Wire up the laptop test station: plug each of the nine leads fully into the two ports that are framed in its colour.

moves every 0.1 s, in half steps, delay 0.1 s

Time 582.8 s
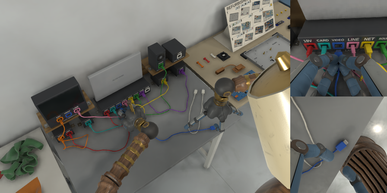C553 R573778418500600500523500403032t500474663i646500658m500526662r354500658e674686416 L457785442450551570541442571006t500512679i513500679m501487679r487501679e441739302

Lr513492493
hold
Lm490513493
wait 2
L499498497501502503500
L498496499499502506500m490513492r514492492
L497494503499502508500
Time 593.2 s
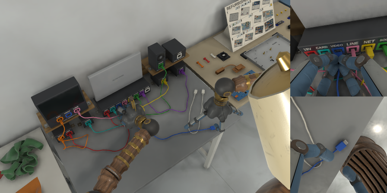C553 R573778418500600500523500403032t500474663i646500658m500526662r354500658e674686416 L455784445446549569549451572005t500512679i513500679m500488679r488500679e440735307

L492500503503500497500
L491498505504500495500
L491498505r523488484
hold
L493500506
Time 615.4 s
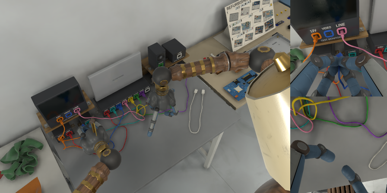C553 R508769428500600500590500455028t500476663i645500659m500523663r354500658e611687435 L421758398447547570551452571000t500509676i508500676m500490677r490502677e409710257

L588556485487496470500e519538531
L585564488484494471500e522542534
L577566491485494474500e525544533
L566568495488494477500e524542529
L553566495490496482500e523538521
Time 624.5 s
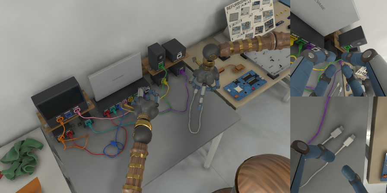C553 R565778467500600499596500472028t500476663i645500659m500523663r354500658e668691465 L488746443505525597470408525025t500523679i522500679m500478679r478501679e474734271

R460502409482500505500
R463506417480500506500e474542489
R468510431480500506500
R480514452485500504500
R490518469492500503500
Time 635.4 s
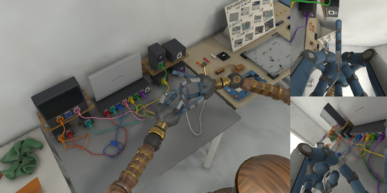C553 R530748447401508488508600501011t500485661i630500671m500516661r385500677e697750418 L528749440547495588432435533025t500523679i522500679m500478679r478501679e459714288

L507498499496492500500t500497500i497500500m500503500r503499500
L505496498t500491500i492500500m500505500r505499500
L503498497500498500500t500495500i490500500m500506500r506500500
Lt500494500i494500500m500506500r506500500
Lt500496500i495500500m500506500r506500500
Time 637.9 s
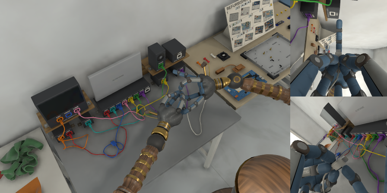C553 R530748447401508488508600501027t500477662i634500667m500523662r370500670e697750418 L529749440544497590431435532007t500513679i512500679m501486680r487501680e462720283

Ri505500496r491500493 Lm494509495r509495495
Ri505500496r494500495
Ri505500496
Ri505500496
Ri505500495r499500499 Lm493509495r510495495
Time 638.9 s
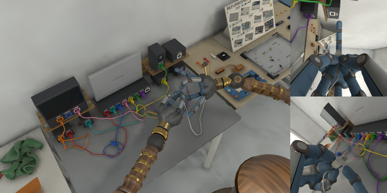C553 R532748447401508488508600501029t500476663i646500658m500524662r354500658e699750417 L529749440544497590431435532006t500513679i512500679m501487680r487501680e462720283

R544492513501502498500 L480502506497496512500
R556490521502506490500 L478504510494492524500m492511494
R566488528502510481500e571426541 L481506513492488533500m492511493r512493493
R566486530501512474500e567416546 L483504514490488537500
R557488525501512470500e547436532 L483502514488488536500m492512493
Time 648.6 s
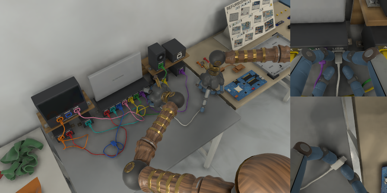C553 R579796479500600500592500460018t500482662i646500657m500519662r354500657e679707458 L494784474457561566537445575034t500526679i526500679m500472679r474500679e480730333

Rt500504501m500496501 L512458479503500499500
Rt500500499i499500501m500498498r501500501 L514446473509500491500m500501500e489506471
R502502496t500502497i493500506m500495496r506500505 L514438469515500481500t500497500i497500500m500503500r504500500e489516451
R502496496t500504495m500492493r507500506 L515440467524500471500t500497499i497500499m500503499r504500498
R499486497t500504497i492500506m500493495r508500506 L514446469529502465500t500494497i492500496m500508496r509500496
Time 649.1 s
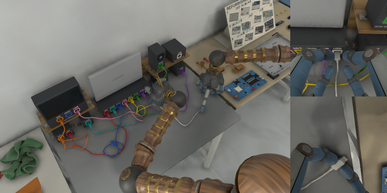C553 R579796479500600500592500460013t500484662i645500659m500517662r356500659e679707458 L497771468462560570533438571032t500525679i525500679m500474679r475500679e477731326

R499478497t500505497i492500506r508500506 L512448468530504463500t500499499i499500499m500502499r502500499
R499474497i492500506r508500506 L509450469528504462500t500497499i496500498m500505498r505500498
R501468498i492500505r508500505 L511454470529504460500t500495498i493500497m500507497r508500497e519540423
R500460500i492500505r508500505 L510458472529504460500t500493497i490500495m500510495r510500495e527542426
R500456500i492500505r508500505 L509464475528504458500t500503502i504500503m500496503r495500503e526534433
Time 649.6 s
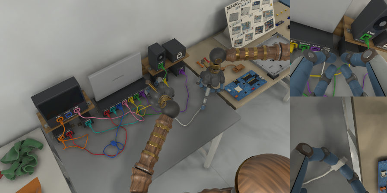C553 R579790479500600500592500460012t500485662i632500668m500516661r368500668e680704459 L502757460483549586507414550018t500519677i519500676m500482676r483500676e478740303

R501456498i492500505r508500505 L508468477527506460500t500504502i505500503m500495503r495500503e523526440
R501464498i491500505r509500505 L506474481525506463500t500505503i508500504m500492504r491500504e519520449
R501474498 L503478484521506468500i503500502e514512460
R501488498 L502482486515506476500
Ri496500501r504500502 L506486487509504484500i501500501m500499501
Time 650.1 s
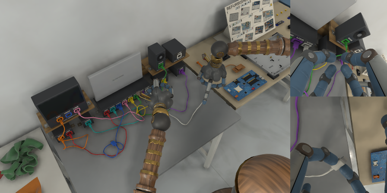C553 R579780479500600500592500460012t500485662i620500675m500516661r380500675e681699460 L504748455501529596476407529023t500522678i521500678m500479678r479500678e485748287

L503492493
L502496496501500498500
hold
hold
R499478497t500506496i501500500m500492495r500500499 L515502505502504495500
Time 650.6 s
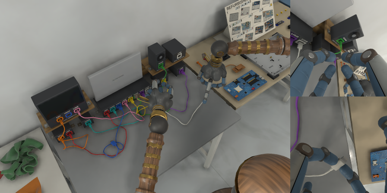C553 R579780479500600500592500460012t500485662i616500676m500516661r384500677e681699461 L505746454505525597470408525025t500522679i522500679m500478679r478500678e486748284

R499458497501498503500t500509493i502500500m500486491r499500499 L530504511503506488500
R501446498505494513500t500510493i501500500m500485490r499500499 L544504515505510480500
R504444500509490524500i499500500 L555506518508514473500
R507450499513488534500r501500500 L569508522508516468500
R503460497514484541500 L578508526508516467500e498498539
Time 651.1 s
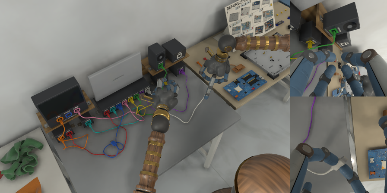C553 R578768479487599505593514466011t500485661i616500677m500516661r383500676e688696460 L516747458517519597456414525025t500522679i522500679m500478679r478500678e485748288

R503466497513482545500 L585508530508516467500e501500547
R503468499511484544500 L587508530509518469500e498494554
R500472500510484546500 L588508529509518469500e494488557
R499474497508482545500e565572424 L585508525507516470500
R499476497507482547500e553574421 L583504520506512476500
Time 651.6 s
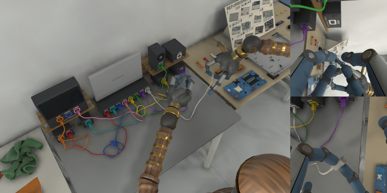C553 R577758479443582509580558486011t500485661i616500676m500516661r385500677e716711441 L543750468538501593434430528025t500522679i522500679m500478679r478500678e485747303

R498480499505484546500 L576502517505508485500
R496482498503484547500 L561498510503504493500
R494484499503484547500 L542496504
R493486501501484547500 L522498499
R491488500499484546500
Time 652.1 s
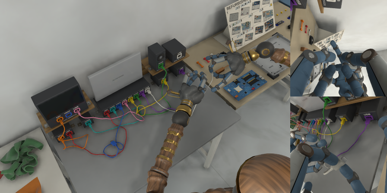C553 R575753479415553501553585498011t500485661i616500676m500516661r385500677e723726425 L558750471541496591430435529025t500522679i522500679m500478679r478500678e492751309

R489490500498484548500e448594439
R487492499498484548500e431594445
R484492497496486542500
R480494495495488535500 L503496497501502498500
R474496495496492523500 L513496499501508498500
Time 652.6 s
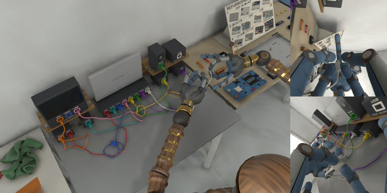C553 R572749479402513487513599499011t500485661i616500676m500516661r385500676e710749410 L558750471541496591430435529025t500522679i522500679m500478679r478500678e493752309

R471498496500496511500 L523496502502514501500
R480498495 L526496501
L522496499500504500500
R500496496500500500500 L521496498
L514496498
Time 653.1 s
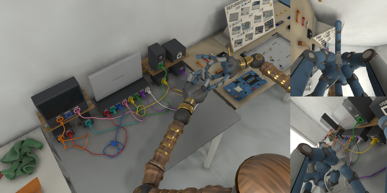C553 R567748479401505484505600499011t500485661i616500676m500516661r385500676e702753409 L565749472548495588432435533025t500522679i522500679m500478679r478500678e488746315

hold
hold
hold
hold
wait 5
L500496496499496502500
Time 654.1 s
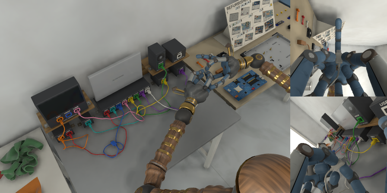C553 R567748479401505484505600499011t500485661i616500676m500516661r385500676e702753409 L565749472548495588432435533025t500522679i522500679m500478679r478500678e489747315

L502494496497490503500
L504494495494488504500
L502494495494490504500
L499496497
hold
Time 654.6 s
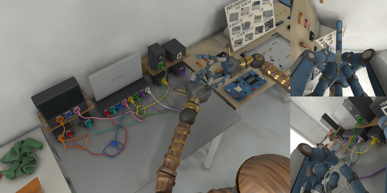C553 R567748479401505484505600499011t500485661i616500676m500516661r385500676e702753410 L566748472541500591432434531025t500522679i522500679m500478679r478500678e503758310

hold
Lt500497500i497500500m500503500r502500500
Lt500492500i492500500m500508500r507500500
Lt500498500i497500499m500503499r502500500
Lt500493496i489500494m500511494r511500495
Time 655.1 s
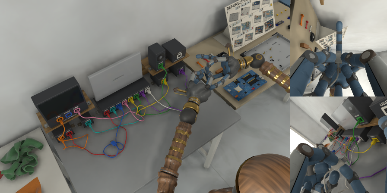C553 R567748479401505484505600499011t500485661i616500676m500516661r385500676e702753410 L566748472541500591431434531016t500517679i518500679m500482679r481500679e503759310

Lt500496500i496500500m500504500r503500500
Lt500497501m500497501r502500501
Lt500499502r496499502
Lt500497499i496500498m499506498r505499498
Lt500490494i486500491m499517492r515500492
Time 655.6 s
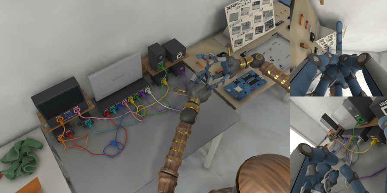C553 R567748479401505484505600499011t500485661i616500676m500516661r385500676e702753410 L565748472541500591431434531011t500513679i514500679m501483678r484500679e503759310

Lt500485490i477500485m499526485r524500485
Ri499500501m499485489 Lt500486491m499524485r523499486
Lt500491494i486501491m499517490r516499490
Lt500495497i492501495m499511494r510499494
Lt500502501i501501501m499501500r501499500
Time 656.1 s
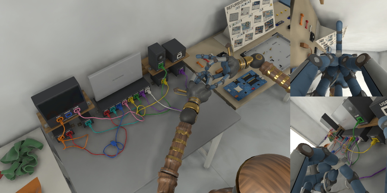C553 R567748479401505484505600499011t500485661i615500677m500516661r385500676e702753410 L566748472541500591432434531003t500510677i510499676m501487677r488501677e503758310

Lt500499500i497500499m499505498r504498498
Lt500498499i496500498r505498497
Lt500495498i493500497m499508496r507499496
Lt500495497i492500496m499509495r509499495
Lt500494497i491500495m499510494r510499495
Lt500494496i490501494m499511493r511499494
Lt500496498i494501496m499508496r508499496
Lt500501501i502501501m499498501r498499501
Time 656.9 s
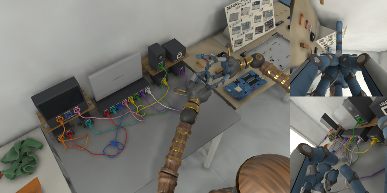C553 R567748479401505484505600499011t500485661i615500677m500516661r385500676e702753410 L566748472541500591432434531005t500511677i510499677m501487678r487501678e503758310

Lt500497499i495501498m499506497r505499497
L499498497t500496498i493500497m499508496r507499496
Lt500495497i491500495m499510495r509499495
Lt500494497i491501495m499510495r510499495
Lt500494496i490501494m499511494r511499494
L501498498t500493496i489501494m499512493r512499494
Lt500492496i488501493m499513493r513499493
L503498497t500495497i491501495m499510495r510499495
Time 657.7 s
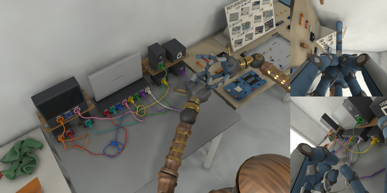C553 R567748479401505484505600499011t500485661i615500677m500516661r385500676e702753410 L566748472541500591432434531004t500510678i510499677m501486678r487501678e503758310

Lt500497498i495501497m498506497r506499497
Lt500498499i497501498m498504498r504499498
Rt500507495m499488492 Lt500491495i488501492m499513492r513499492
Rt500502498m500496497 Lt500485491i479500486m499522486r522499486
Rt500499500m500501500 Lt500484490i477500485m498524485r523499485
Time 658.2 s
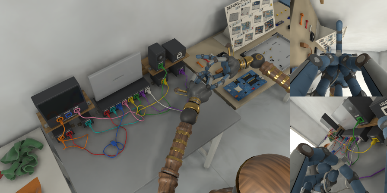C553 R567748479401505484505600499011t500485662i615500677m500516662r385500676e702753410 L566748472541500591431434531004t500510678i510499677m502487678r487501678e503759310

Rt500499500m500501500 L501498498m498523485r523499485
Rt500498500m500502500
Rt500498500m500502500
Rt500493500i509500496m500506500r491500496 Lt500486491i479501486m499522486r522499486
Ri519500490m500506500r481500490 Lr521499486
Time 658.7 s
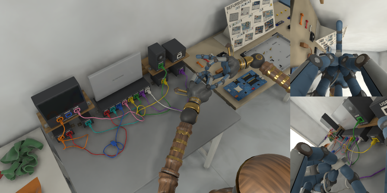C553 R567748479401505484505600499017t500482662i615500677m500519662r385500676e702753410 L566748472541500591431434531002t500509677i509499677m501488677r488501677e503759310

Rt500495501i523500486m500504501r482500490 Lm499521486
Ri519500487r484500490 Lt500487492i480501487r521499487
Ri513500490r487500491
Ri508500494r490500492
Rr494500495 Lm498521487r520499487
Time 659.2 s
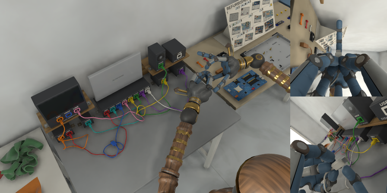C553 R567748479401505484505600499028t500476663i643500660m500524663r359500662e702753410 L566748472541500591431434531002t500510677i510499677m502488677r488501677e503759310

Ri502500498r497500497 Lm498520487
Rr498500498 Li481501487
Ri503500497
hold
R502498496 Li481501488r519499488
R512498499
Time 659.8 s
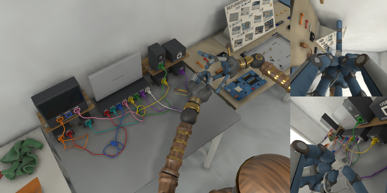C553 R567748479401505484505600499029t500476663i643500660m500524663r354500658e702753410 L566748472541500591431434531003t500510677i509499677m502487678r488501677e503759310

R522496501 L499498497499498502500
R533492504501498498500 L491496500499496506500
R541488507502498495500 L485496504498496514500
R545484512503494484500 L486494507494492524500t500488492m498520488
R544478513506488472500t500499500m500502500 L489494510492488533500
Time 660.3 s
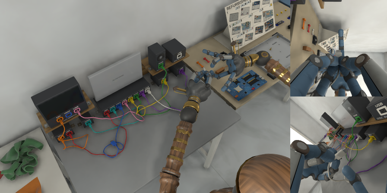C553 R577747481402511482511599500029t500476663i643500660m500524663r354500657e709748411 L564748474537507593438428530003t500510677i510499677m502487678r488501677e507761310

R544472513507484464500 L488496512488486541500
R540470514510482458500t500499500 L489494515487486544500t500487492m498520487
R536470516513482457500 L488494517488486547500i480500487r520498487
R535468516514482458500 L487494518488486547500e506486555
R535466514516480459500 L487494520487486544500
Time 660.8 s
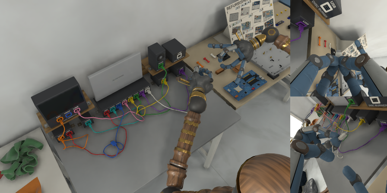C553 R589740486417548470546588515032t500475663i643500660m500526663r354500657e720719433 L560748479517530594469411534003t500510677i509499677m502488678r488501677e512761320

R537466515517480457500 L490494522486486546500
R535466516519482458500 L489496524486488546500
R533466515520482461500 L490496526486490546500
R533466515520482461500 L490498526483490547500
R533466515523482460500 L490498526481488546500
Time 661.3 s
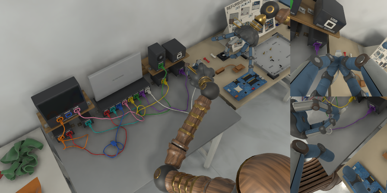C553 R598734490445578470568563536032t500475663i643500660m500526663r354500657e719694446 L556748486493544589501410545003t500510677i509499677m502488678r488501677e508752337

R529466513524482462500 L490500528482490545500
R526468511525482463500 L490502528482490545500
R525470509528482462500 L490504528482490545500
R523472508527482464500 L489504530480492544500
R521476507526486468500 L483508534483492538500
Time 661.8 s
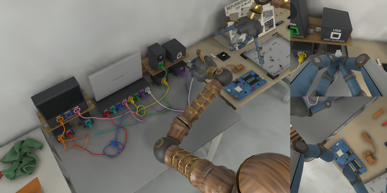C553 R608726495481597485576524560032t500475663i643500660m500526663r354500657e713667455 L552750494464550579532427561003t500510677i509499677m501488678r488501677e509736359

R517478506523488473500 L480512539487494529500
R517478506517490481500 L480516535493496516500
R515480505509494489500 L481514527
R510488502 L487508518
L491500511
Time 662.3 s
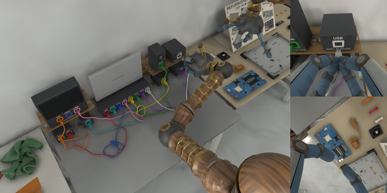C553 R613721498500600500573500569032t500475663i643500660m500526663r354500657e709652456 L546754504451549572542440568003t500510677i509499677m501488678r488501677e515726372

L494498504
hold
L499498497
hold
L499498497
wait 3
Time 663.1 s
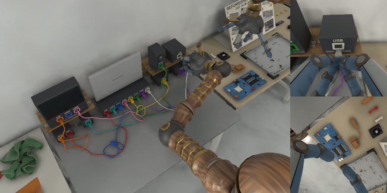C553 R613721498500600500573501569032t500475663i643500660m500526663r354500657e709652456 L545754505452549573542440568003t500510677i509499677m501488678r488501677e515726372

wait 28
L497498503497500501500
L491498509
L491498509497500501500
L495498506
L497498503
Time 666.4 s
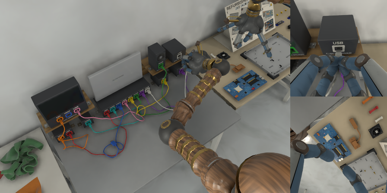C553 R613721499500600500573501569032t500475663i643500660m500526663r354500657e709652456 L544754507451550572542442569003t500510677i509499677m501488678r488501677e515724373

L497498501
L497498501
L498500499
L496500500
hold
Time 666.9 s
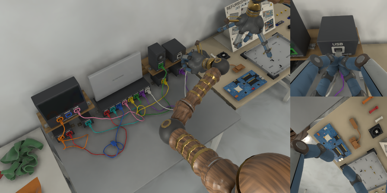C553 R613721498500600500573501569032t500475663i643500660m500526663r354500657e709652456 L544754508451550572542442569003t500510677i509499677m501488678r488501677e515724374

L497498501
L497498503
hold
L495496502
hold
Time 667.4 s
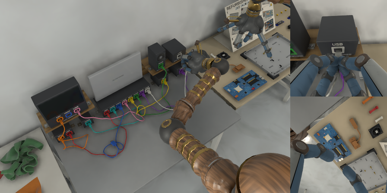C553 R613721498500600500573501569032t500475663i643500660m500526663r354500657e709652456 L543754509451550571542442570003t500510677i509499677m501487678r488501677e516723374

L495496502t500489494i484501490m499517489r517499490
Lt500493496i489501494m499512493r511499494
Lt500497499i495501498m499506497r505499497
Lt500497498r506499497
L494498504t500496498i493501496m499508496r508499496
L493496506t500501501i502501501m499502501r501499501
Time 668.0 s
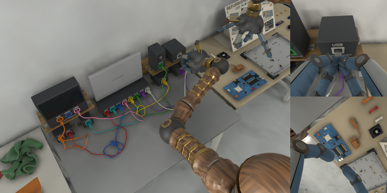C553 R613721498500600500573501569032t500475663i643500660m500526663r354500657e709652456 L543754509452551571542442570005t500511678i510499678m501486678r487501678e515723374

L491496505m499503501r502499501
hold
Li500501500m500505498r504499499
Lm501505498r505499498
R499498497 Lm501506497r506498498
hold
Lm501507497r506498497
Lr506498496
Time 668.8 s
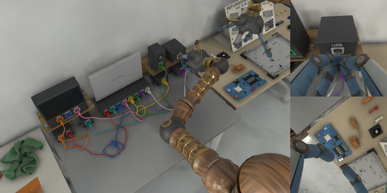C553 R613721498500600500573501569032t500475663i643500660m500526663r354500657e709652456 L543754509452551571542442570008t500512680i512499679m500485680r486501681e516723374

L499498497500500500500m501508496r507498496
Lm501509496
hold
Lm500509495r507497496
Lm499509495
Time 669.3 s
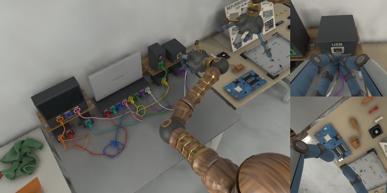C553 R613721499500600499573501569032t500475663i643500660m500526663r354500657e709652456 L543755509452551571542442570007t500512680i513500679m501486680r487501680e516723374

L495496502502500501500r507496496
L490494508504500502500m499510495r508496496
L484494515r508496496
L482494516m499511494r509496496
L481494518
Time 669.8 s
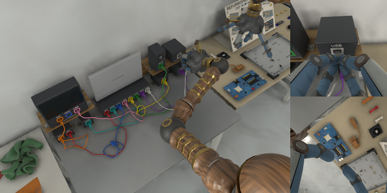C553 R614721498500600500573501569032t500475663i643500660m500526663r354500657e709652456 L543754510452551571542442570007t500512680i513500679m500485680r486501680e516723375

L479496521m500512494r510496495
L478496521m501513493
Lm501514493
L479496517m502515493r511497494
L485496509m502516493
